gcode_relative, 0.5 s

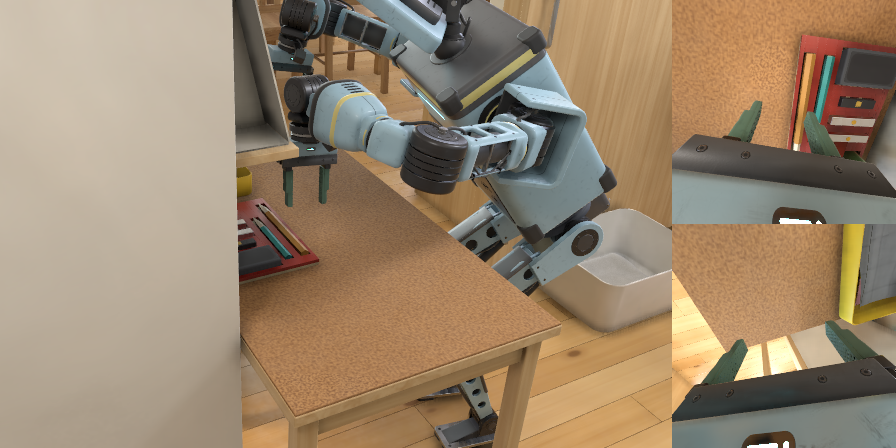R 488 -241 129, 22 -2 -98, 95 24 20, 110. L 524 205 84, 4 17 -98, 99 10 5, 60. Base. Camera 845 1503 796, -25 -83 -50, -96 26 4

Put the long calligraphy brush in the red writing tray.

T2 G91 G1 X-41.6 Y40.6 Z23.0 A-4.4 B-1.0 C-8.3 S79.9
